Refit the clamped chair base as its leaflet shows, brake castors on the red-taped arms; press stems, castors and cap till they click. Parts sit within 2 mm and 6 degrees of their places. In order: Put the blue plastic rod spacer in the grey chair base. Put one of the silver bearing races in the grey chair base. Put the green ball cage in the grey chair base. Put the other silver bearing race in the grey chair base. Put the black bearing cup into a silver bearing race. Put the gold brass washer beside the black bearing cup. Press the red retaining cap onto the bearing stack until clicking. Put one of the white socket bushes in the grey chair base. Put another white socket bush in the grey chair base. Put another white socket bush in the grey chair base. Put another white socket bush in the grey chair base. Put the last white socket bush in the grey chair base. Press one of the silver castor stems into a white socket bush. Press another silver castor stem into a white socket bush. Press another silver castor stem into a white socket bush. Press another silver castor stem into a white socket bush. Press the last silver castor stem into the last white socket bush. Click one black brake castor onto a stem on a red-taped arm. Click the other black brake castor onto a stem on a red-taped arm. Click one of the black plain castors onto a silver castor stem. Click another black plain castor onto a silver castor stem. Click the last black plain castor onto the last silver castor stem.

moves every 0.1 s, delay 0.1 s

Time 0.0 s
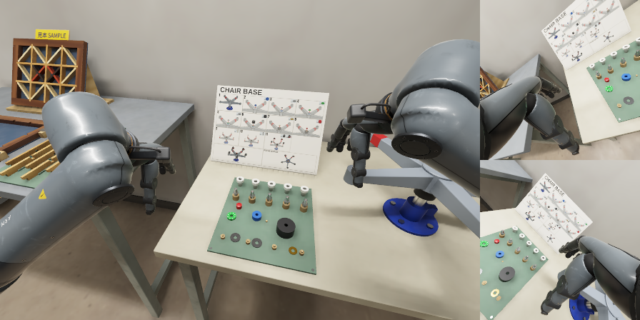C536 R554566341499600500501500600096t517487622i529606624m506607625r482607621e618565270 L455579335500600499500499400096t517513622i529394623m506393625r482393621e392587277 E500536

hold
R500498500 L500498500
R500494500e500495500 L500494500e500495500
R500489500e500489500 L500489500e500489499
R500484499e500483499 L500484499e499483499
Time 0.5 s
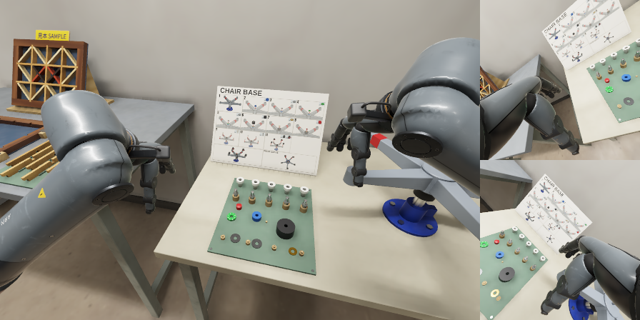C536 R554565341499600500501500600096t517487622i529606624m506607625r482607621e618565270 L455579335500600499500499400096t517513622i529394623m506393625r482393621e392587277 E500536

R500480499e500480500 L500480499e500480500
R500475500e500477501 L500476500e501478502
R500474500e499476502 L500474500e501477503
R500476500e499478502 L500476500e501478502
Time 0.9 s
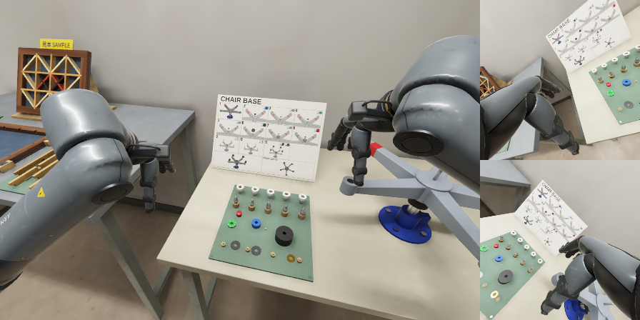C536 R554564341499600500501500600096t517487622i529606624m506607625r482607621e618564270 L455577335499600499500499400096t517513622i529394623m506393625r482393621e393586278 E500536

R500478500e500479501 L500478500e500478500
R500480500e500479500 L500479500e499479500
R500481500e500480499 L500481500e500480500
R500480500e500480500 L500480500e500480500
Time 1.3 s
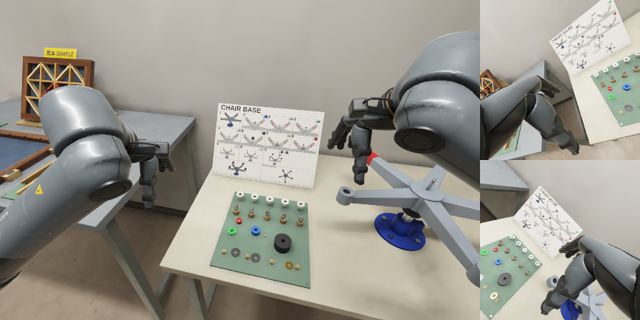C536 R554564341499600500501500600096t517487622i529606624m506607625r482607621e617564270 L455577335499600499500499400096t517513622i529394623m506393625r482393621e393586278 E500536

R500480500e500480500 L500481500e500480499
R500480500e500480500 L500479500e500480499
R500479499e500479499 L500479500e500479499
R500477499e500477500 L500477500e500478500
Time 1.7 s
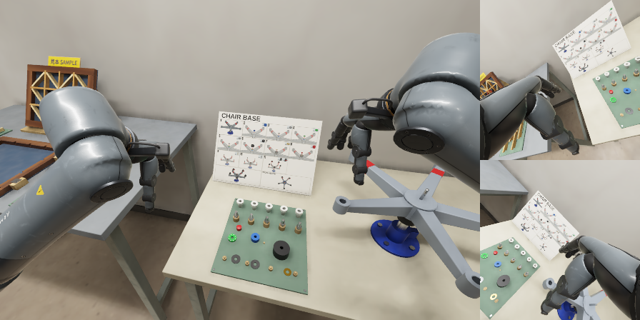C536 R554564341499600500501500600096t517487622i529606624m506607625r482607621e617565270 L455577335500600499500499400096t517513622i529394623m506393625r482393621e393587278 E500536

R500478500e500478500 L500478499e499478500
R500480500e500479500 L500480500e499479500
R500480500e500480500 L500480500e500480500
R500479500e500480500 L500479500e500480500
